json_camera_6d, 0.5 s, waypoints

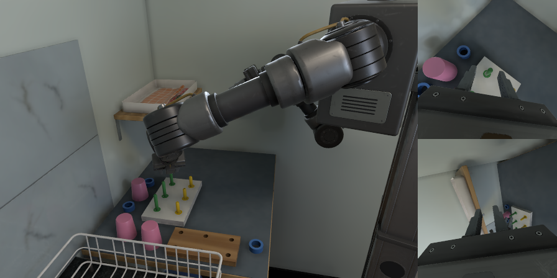R 101 -190 1203, -83 39 41, 51 81 27, 25. L -150 116 1129, -11 45 89, 97 -12 19, 48. Base. Camera 1531, -3 -90 -44
{"right": {"position": [0.101, -0.190, 1.203], "rotation": [0.225, -0.433, 0.873, 0.514, 0.814, 0.271], "gripper": 0.025}, "left": {"position": [-0.150, 0.116, 1.129], "rotation": [-0.194, -0.887, 0.420, 0.974, -0.125, 0.187], "gripper": 0.048}, "base": [0.000, 0.000, 0.000]}

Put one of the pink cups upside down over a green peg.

{"right": {"position": [0.101, -0.190, 1.203], "rotation": [0.226, -0.433, 0.873, 0.514, 0.814, 0.271], "gripper": 0.025}, "left": {"position": [-0.221, 0.112, 1.090], "rotation": [-0.144, -0.916, 0.374, 0.985, -0.098, 0.140], "gripper": 0.067}, "base": [0.000, 0.000, 0.000]}
